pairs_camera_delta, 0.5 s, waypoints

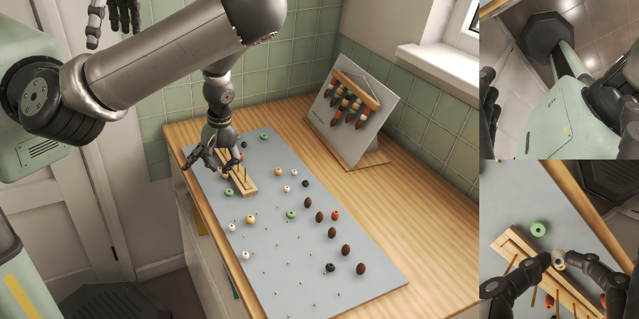R -55 22 984, -3 78 63, -98 -16 14, 13, tips 0 -17 144, 23 90 140, 0 14 145, -23 90 140. L -245 -242 693, -17 85 50, -12 48 -87, 126, tips 0 76 145, 23 -74 147, 0 -74 147, -23 -74 147. Camera 728, 1 -78 -63

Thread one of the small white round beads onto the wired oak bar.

R: position x=+32 y=-51 z=+15 rotation rx=+0.2 ry=-16.4 rz=-13.1 grip=-13 thumb thumb_x=+0 thumb_y=+7 thumb_z=-2 index index_x=+0 index_y=+1 index_z=+0 middle middle_x=+0 middle_y=-10 middle_z=-4 ring ring_x=+0 ring_y=+1 ring_z=+0 | L: position x=+0 y=+0 z=+0 rotation rx=+0.0 ry=-0.1 rz=-0.1
